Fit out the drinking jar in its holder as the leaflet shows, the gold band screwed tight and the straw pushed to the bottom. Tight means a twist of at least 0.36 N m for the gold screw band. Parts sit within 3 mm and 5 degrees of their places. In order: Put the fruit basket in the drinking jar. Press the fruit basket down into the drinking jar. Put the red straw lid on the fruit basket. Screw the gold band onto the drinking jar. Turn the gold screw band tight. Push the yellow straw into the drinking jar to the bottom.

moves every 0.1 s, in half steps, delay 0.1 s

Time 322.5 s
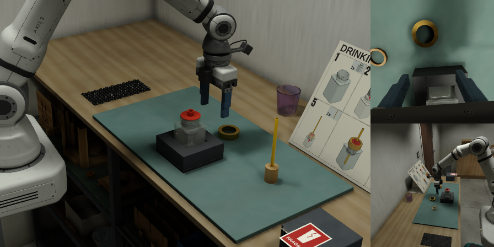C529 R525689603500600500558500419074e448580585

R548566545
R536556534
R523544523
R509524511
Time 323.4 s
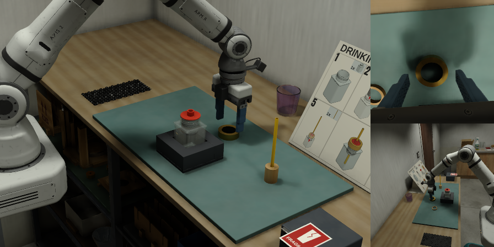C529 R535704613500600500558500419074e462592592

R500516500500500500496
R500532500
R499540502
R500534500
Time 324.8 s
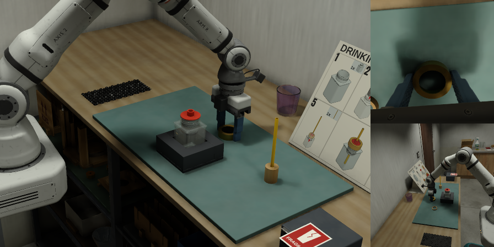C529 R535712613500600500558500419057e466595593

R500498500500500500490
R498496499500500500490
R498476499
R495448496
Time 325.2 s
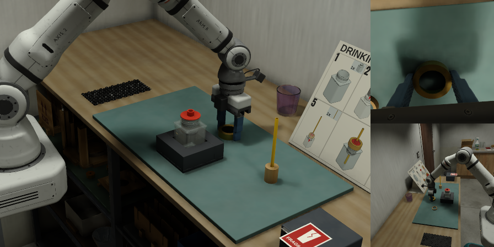C529 R535712613500600500558500419057e466595593

R485420487
R474406475
R463402463
R456408456
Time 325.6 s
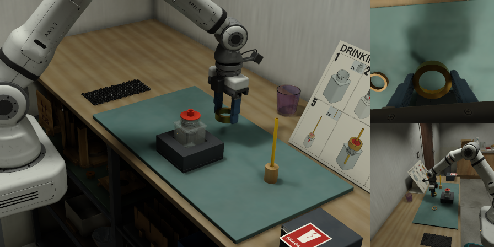C529 R531695610501600500558500419057e458587590

R448416450
R444422446
R439430439
R436444436
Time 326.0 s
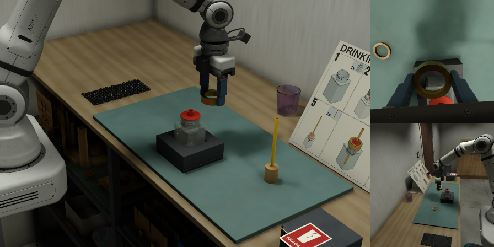C529 R520678599501600500558500419057e442577583

R439482442
R447520451
R470546471
R489550488
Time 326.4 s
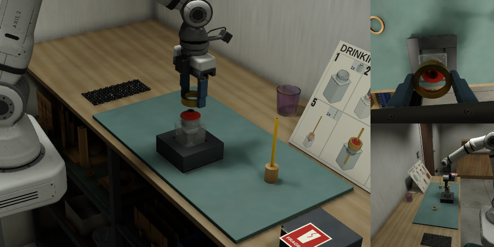C529 R508677587500600500558500419057e429571577

R500534500
R502514501
hold
hold
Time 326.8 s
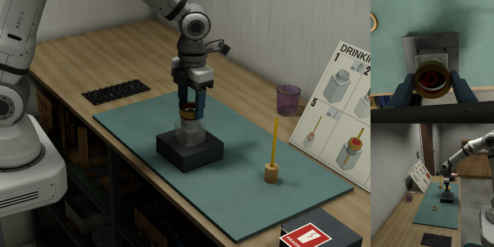C529 R508682587500600500558500419057e432572577

R500504500
R499508502
R499508502
R500506500500498500500
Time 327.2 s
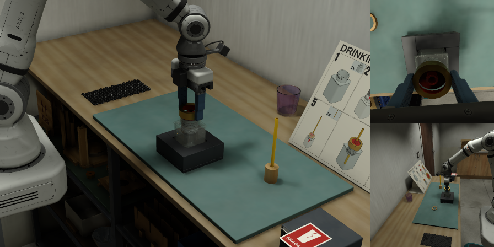C529 R508683587500600500558500419057e432572577

R500504500500486500500
R498502499500468500500
R497500500500434500500
R500500500502404501500
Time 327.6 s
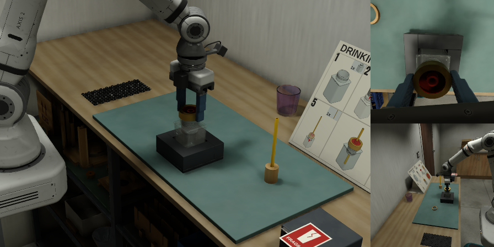C529 R508684587500600500571500429057e433572578

R500502500502390501500
R501504498500386500500
R500502500500386500500
R500502500500390500500
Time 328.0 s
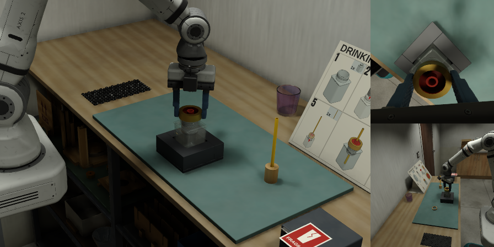C529 R508684587500600500600500501057e433572578

R500502500501416498500
R500504500501444498500
R500502500500472500500
R500502500
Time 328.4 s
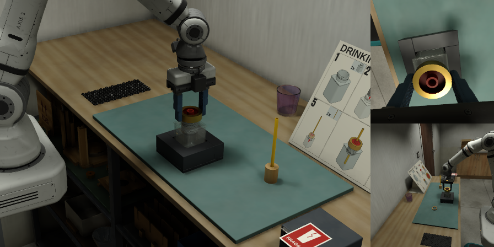C529 R508685587500600500585500553057e433572578

R500504500
R498506499
R500506500
hold
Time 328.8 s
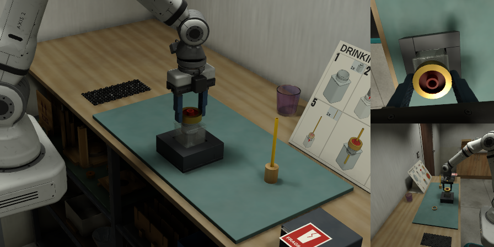C529 R508685587501600500584499554057e433573578

hold
R500504500502546501500
R500504500500592500500
R501504498499614502500
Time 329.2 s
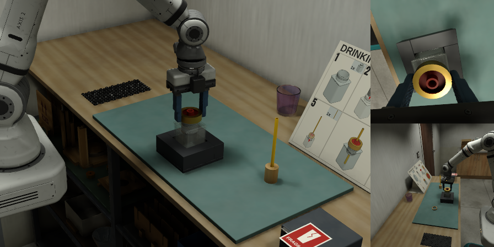C529 R508685587501600500594499535057e433573578

R501504498500614500500
R501504498500614500500
R501506498500616500500
R500506500500616500500
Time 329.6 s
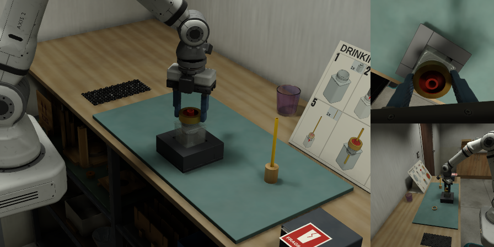C529 R508686587500600500590500457057e434573578

R498504499500616500500
R498506499500616500500
R498506499500616500500
R498506499500616500500
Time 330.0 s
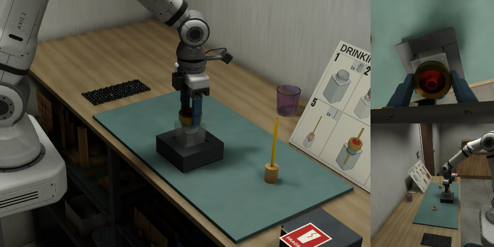C529 R508686587500600500529500404057e434573578

R498506499500616500500
R498506499500616500500
R498506499500616500500
R498506499499616502500
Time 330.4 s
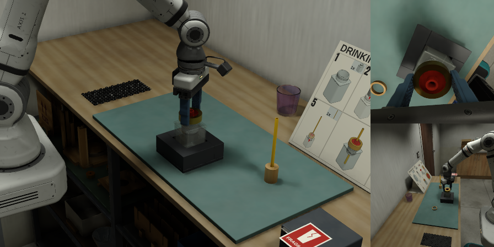C529 R508686587500600500450500413057e434573578

R498506499499616502500
R498506499500616500500
R498506499499616502500
R498506499499616502500
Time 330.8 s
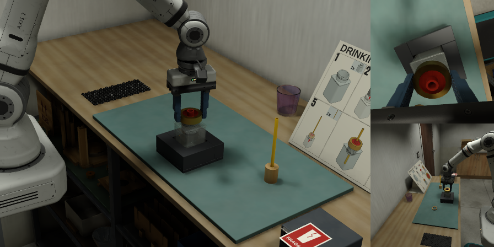C529 R508686587500600501401500487057e434573577

R498506499499614502500
R498506499499614502500
R498506499499616502500
R500506500499616502500
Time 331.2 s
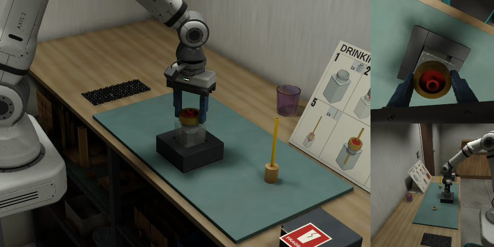C529 R508686587501600501423500564057e434573577

R500506500499608502500
R498506499499570502500
R498506499499530502500
hold
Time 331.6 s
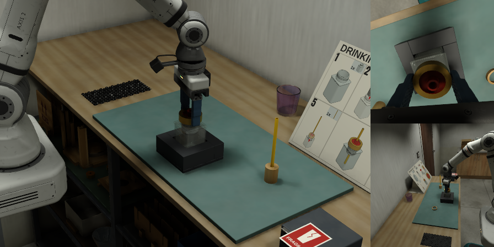C529 R508686587501600500463500593057e434573578

hold
R500506500499500502510
hold
hold
hold
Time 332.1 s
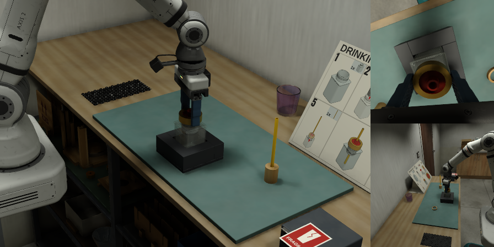C529 R508687587501600500464500593062e434573578

hold
R498498499
R498498499500494500500
R500498500500458500500
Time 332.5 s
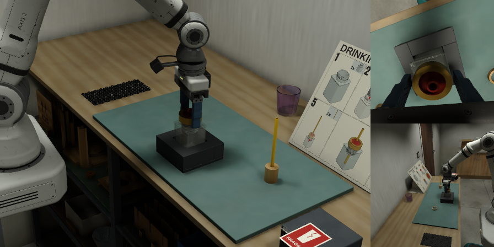C529 R508687587500600500464500593067e434573578

R500498500502416501500
R500496500502394501500
R501496498500392500500
R500498500500392500500
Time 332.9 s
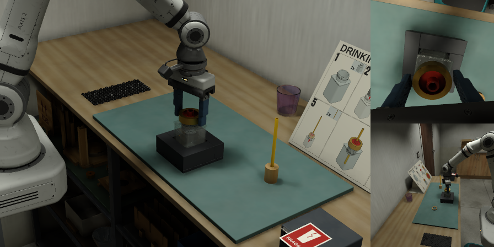C529 R508687587500600500418500557067e434573578

R500500500500392500500
R500500500502390501500
R500500500502390501500
R500500500502392501500
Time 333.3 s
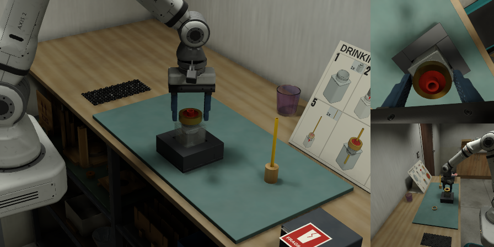C529 R508686587500600500404500473067e434573578

R500500500500392500500
R500498500500390500500
R500498500500390500500
R500500500502392501500
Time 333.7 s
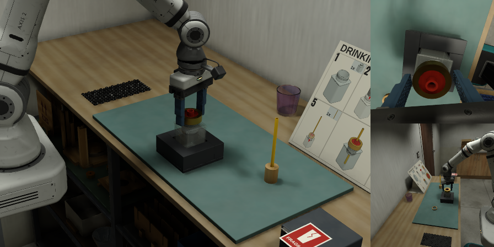C529 R508686587500600500451500413067e434573578

R500500500502392501500
R500500500502392501500
R500500500500390500500
R500500500500390500500
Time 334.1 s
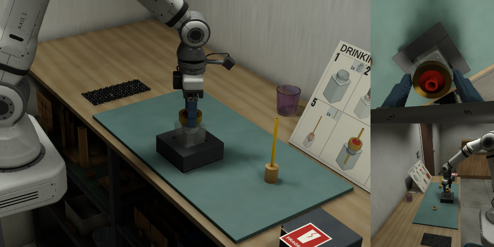C529 R508686587500600500517500402067e434573578

R500500500500390500500
R498500499502392501500
R498500499502392501500
R500500500501392498500
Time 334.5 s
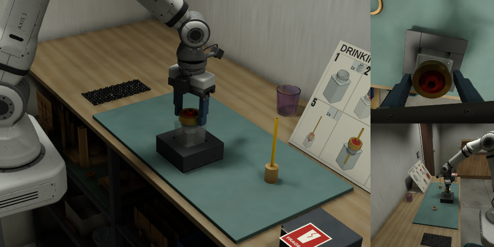C529 R508686587499600500587500451067e434573578

R500498500501390498500
R500498500500390500500
R500500500500392500500
R500502500500392500500
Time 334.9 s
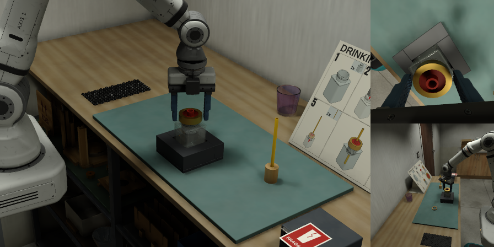C529 R508686587500600500596500528067e434573578

R500500500500392500500
R500498500500390500500
R500500500502398501500
R500500500502434501500
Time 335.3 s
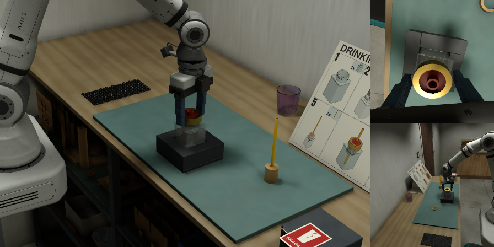C529 R508686587500600500557500582067e434573578

R500500500
hold
hold
R500500500500500500460
R500500500500500500460
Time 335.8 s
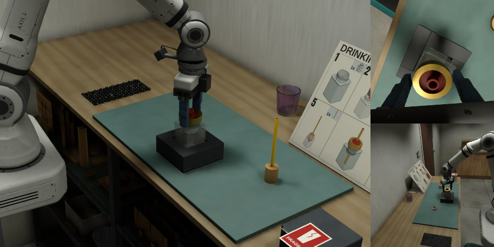C529 R508686587500600500540500592067e434573578

R500500500500500500460
R500500500500500500460
R498500499500500500490
R500500500500500500490
R500500500500524500490
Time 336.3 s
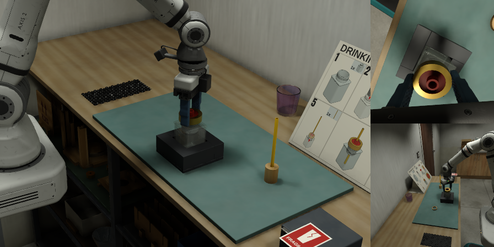C529 R508686587500600500540500592057e434573578

R498500499498566499500
R498500499498598499500
R498500499498610499500
R498500499500612500500
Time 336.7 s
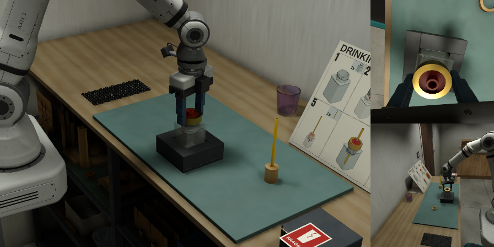C529 R508686587500600500572500569057e434573578

R498500499499612502500
R498500499497612500500
R498500499497610500500
R498500499499610502500
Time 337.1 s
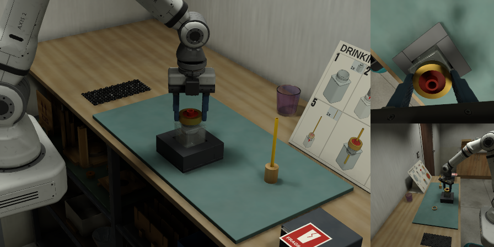C529 R508687587500600500599500485057e434573578

R498500499499612502500
R497500500499612502500
R497500500499612502500
R497500500499612502500
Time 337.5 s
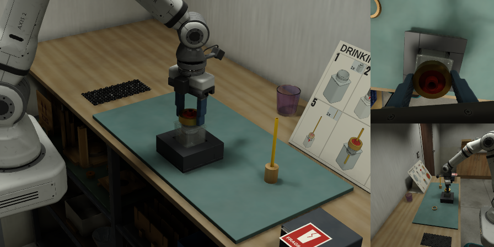C529 R508687587500600500566500425057e434573578

R497500500499612502500
R497500500499610502500
R497500500499610502500
R497500500499612502500
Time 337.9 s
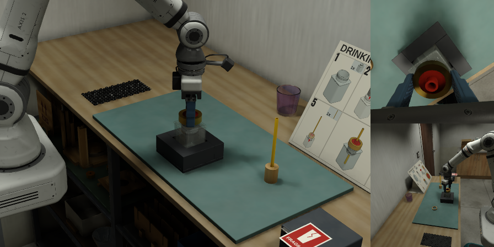C529 R508687587501600500492500400057e434573578

R499500502499612502500
R499500502499612502500
R499500502499610502500
R497502500499610502500
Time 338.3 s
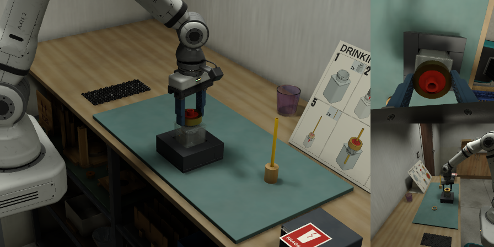C529 R508687587501600500423500436057e434573578

R497502500502612501500
R497502500502612501500
R499502502500612503500
R499500502499604502500
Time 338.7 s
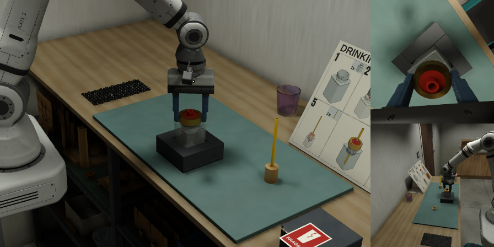C529 R508687587501600500401501511057e434573578

R499500502500588503500
R498502499502574501500
R497502497500560500500
R498502499500544500500
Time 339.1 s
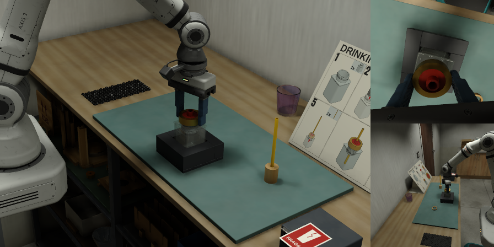C529 R508687587500600500424500565057e435573578

hold
hold
R499500502500506500500
hold
hold
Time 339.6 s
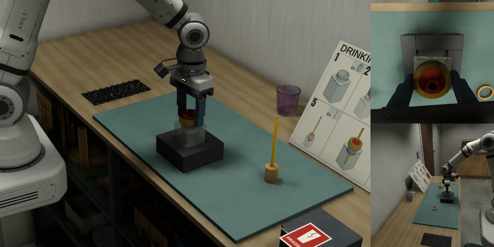C529 R508687587500600500437500577057e434573578

hold
R499500502500506500513
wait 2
R500500500
hold
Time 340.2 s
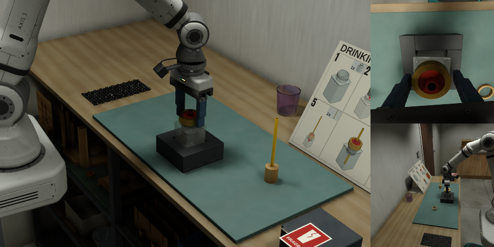C529 R508687587500600500438500579070e434573578

hold
R500486500
R500462500
R514438491500492500500
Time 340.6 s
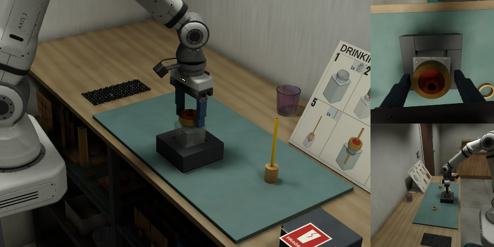C529 R508687587500600500439500579070e434573578

R537426479502478501500
R563430465502468501500
R579444455500466500500
R589456450500466500500
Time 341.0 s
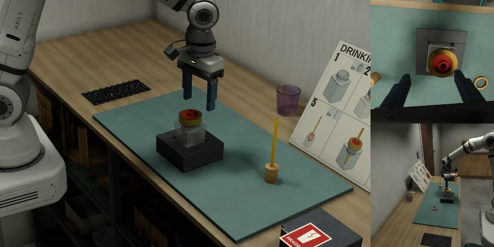C529 R517671582500600501427500568070e435573575

R593464448500464500500
R594472447500464500500
R596478445498466499500
R596488445498466499500
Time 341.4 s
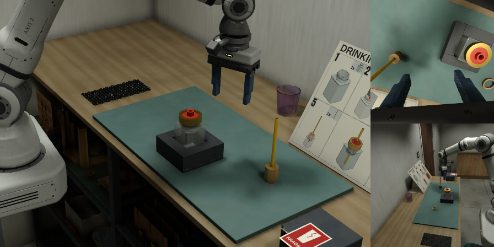C529 R534664573500600501413500550070e446578573

R597498447500466500500
R582514455500470500500
R557528468500476500500
R529528482498484499500
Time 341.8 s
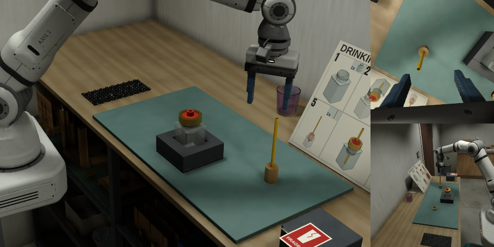C529 R553664562499600500404499528070e462590568

R511514494
hold
hold
hold
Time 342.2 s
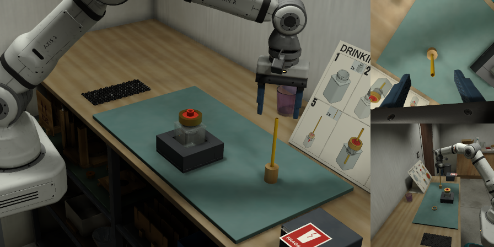C529 R557667560500600500402500521070e466593567

R499514502500500500460
R497532500500500500460
R497544500500500500460
R498546499501500498460
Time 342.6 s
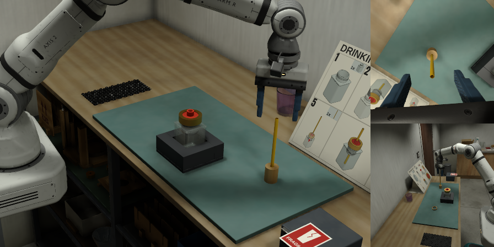C529 R557670560500600500402500521065e467593567

R500544500500500500467
R500536500500500500500
R500522500
hold
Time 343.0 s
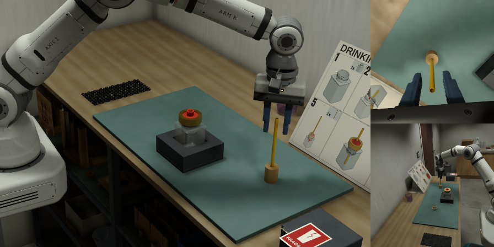C529 R557679560500600500402500521028e468595567

hold
hold
hold
hold
R500500500500500500478
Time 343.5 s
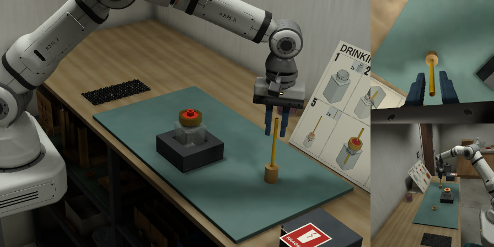C529 R557680560500600500402500521022e468595567

hold
hold
hold
hold
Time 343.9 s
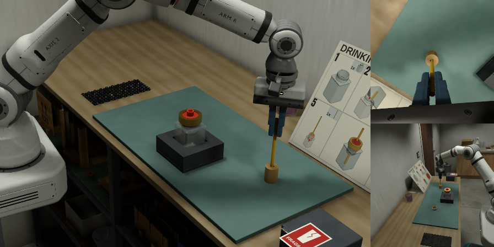C529 R557680560500600500402500521008e469595567

hold
R500486500
R500462500
R500432500
R499410502
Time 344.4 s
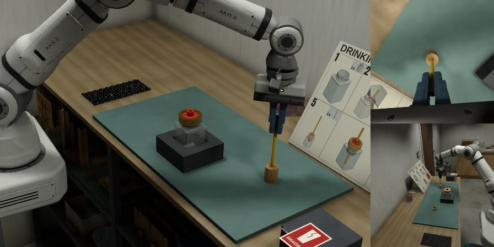C529 R557677560500600500402500521007e468594567

R488402508500492500500
R466408518500480500500
R441424531500470500500
R423442542502466501500
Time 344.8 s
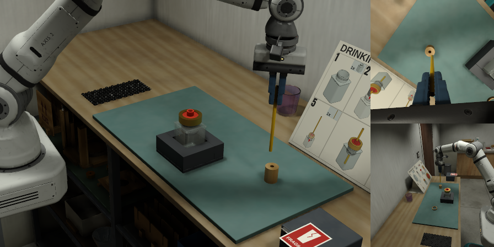C529 R554658562501600500401501514007e462589568

R414456550502464501500
R409466553500464503500
R406472553499464502500
R406478553500464500500
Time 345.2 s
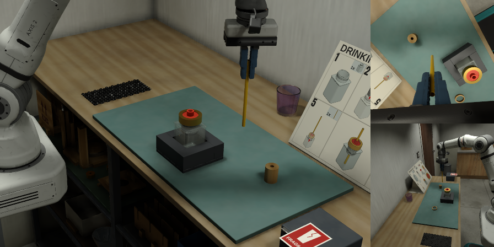C529 R537648571500600500401500489007e445578572

R404484552502464501500
R404488552502466501500
R418496545502470501500
R440508535500476503500
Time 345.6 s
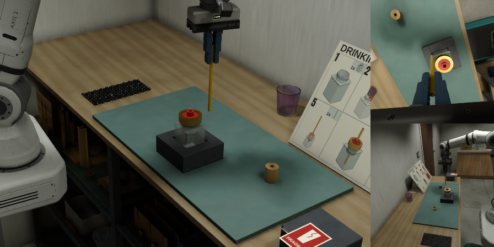C529 R515645583501600500408501461007e422569575

R464512519500484503500
R486508509
hold
R500500500
